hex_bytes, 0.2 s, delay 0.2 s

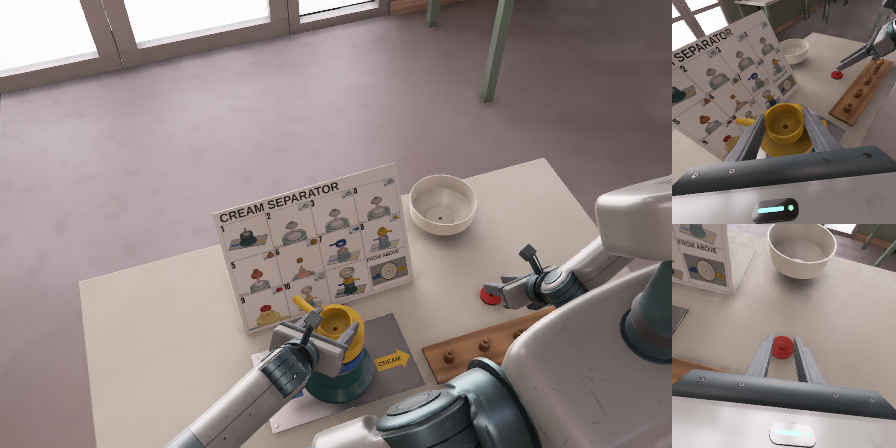R 349 1269 856, -28 77 58, 90 0 44, 36. L -19 1130 677, 33 59 74, 91 0 -41, 67. Camera 2130, -1 77 63, 100 2 0

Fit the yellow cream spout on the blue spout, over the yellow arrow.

800800800800800800B877DC7FE8148008008008DE
